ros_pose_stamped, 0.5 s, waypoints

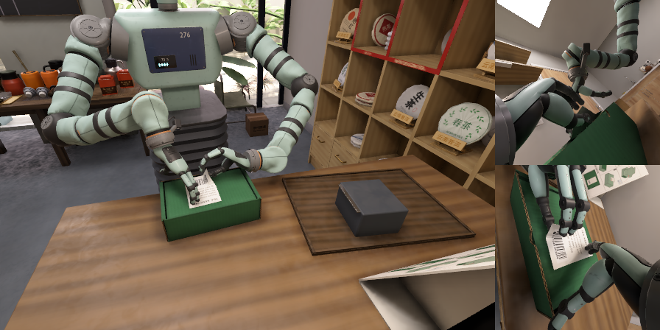R 468 -72 935, -4 -16 -99, 87 48 -12, 81, tips 13 -31 89, 18 110 90, 4 111 90. L 447 6 957, 11 -89 -44, -5 44 -90, 18, tips 13 -24 104, 18 -54 105, 3 -55 105. Base. Camera 999 -61 1336, -79 26 -55, 32 95 0
right_pose: {position: {x: 0.4678, y: -0.0716, z: 0.9347}, orientation: {x: 0.503, y: 0.860, z: -0.082, w: 0.023}}
right_gripper: {position: 0.0806}
right_thumb: {thumb_x: 0.0126, thumb_y: -0.0311, thumb_z: 0.0890}
right_index: {index_x: 0.0178, index_y: 0.1101, index_z: 0.0895}
right_middle: {middle_x: 0.0036, middle_y: 0.1113, middle_z: 0.0904}
left_pose: {position: {x: 0.4467, y: 0.0059, z: 0.9566}, orientation: {x: -0.051, y: 0.848, z: -0.527, w: 0.031}}
left_gripper: {position: 0.0182}
left_thumb: {thumb_x: 0.0127, thumb_y: -0.0238, thumb_z: 0.1044}
left_index: {index_x: 0.0179, index_y: -0.0543, index_z: 0.1053}
left_middle: {middle_x: 0.0034, middle_y: -0.0549, middle_z: 0.1052}
base: {forward: 0.0000, left: 0.0000, turn_left: 0.000}

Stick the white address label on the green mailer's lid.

right_pose: {position: {x: 0.4670, y: -0.0722, z: 0.9310}, orientation: {x: 0.503, y: 0.859, z: -0.092, w: 0.016}}
right_thumb: {thumb_x: 0.0119, thumb_y: -0.0314, thumb_z: 0.0891}
right_index: {index_x: 0.0173, index_y: 0.1104, index_z: 0.0893}
right_middle: {middle_x: 0.0039, middle_y: 0.1070, middle_z: 0.0935}
left_pose: {position: {x: 0.4505, y: 0.0518, z: 0.9611}, orientation: {x: -0.060, y: 0.875, z: -0.480, w: 0.030}}
left_gripper: {position: 0.0178}
left_thumb: {thumb_x: 0.0131, thumb_y: -0.0240, thumb_z: 0.1044}
left_index: {index_x: 0.0185, index_y: -0.0539, index_z: 0.1056}
left_middle: {middle_x: 0.0034, middle_y: -0.0550, middle_z: 0.1051}
base: {forward: 0.0000, left: 0.0001, turn_left: 0.000}
